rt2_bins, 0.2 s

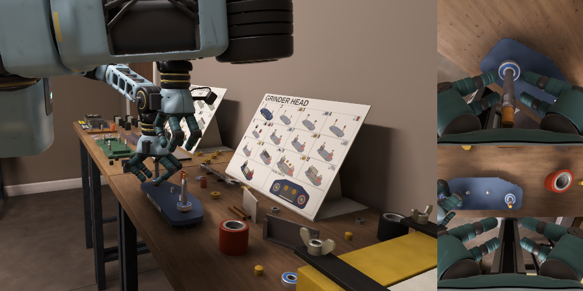R 355 -13 166, 1 0 -100, 0 -100 0, 31, tips 19 -24 109, 19 23 109, -19 23 109, -19 -23 109. L 361 163 41, 0 0 -100, 71 -70 0, 32, tips 19 24 109, 19 -24 109, -19 -23 108, -19 23 108. Base. Camera 110 -666 334, 46 86 -21, 89 -46 3

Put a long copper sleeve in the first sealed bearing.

0 128 128 128 128 128 128 184 128 128 128 128 128 128 128 128 128 128 128 128 128 128 139 128 128 128 185 128 127 128 128 128 128 128 128 128 128 128 128 128 128 128
